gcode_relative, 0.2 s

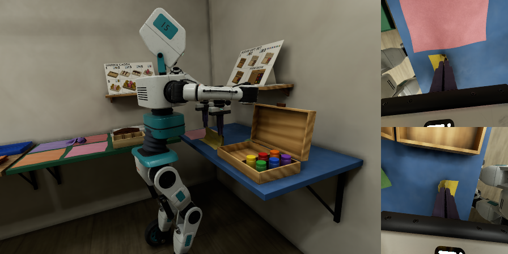R 350 -154 899, -1 0 -100, -98 20 1, 2. L 396 71 900, 0 0 -100, 98 -21 0, 2. Base. Camera -401 -1083 1234, 49 84 -23, 85 -51 -8

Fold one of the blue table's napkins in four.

T1 G91 G1 X14.4 Y-3.3 Z-11.5 A0.0 B0.0 C0.0 S0.0
T2 G91 G1 X13.9 Y-3.3 Z-11.9 A0.0 B0.0 C0.0 S0.0
